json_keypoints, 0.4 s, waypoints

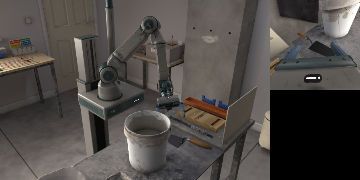R 549 14 944, 73 -60 -34, -67 -73 -14, 110. Base. Camera 1146 -819 1567, -65 63 -42, 70 71 -2
{"arm": {"points": [461.9, 85.1, 984.9, 592.5, 61.3, 953.2, 505.9, -33.9, 934.7]}, "base": [0.0, 0.0, 0.000]}

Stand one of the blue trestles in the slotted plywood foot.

{"arm": {"points": [508.7, 131.4, 995.4, 635.7, 132.6, 945.4, 561.2, 28.5, 922.8]}}
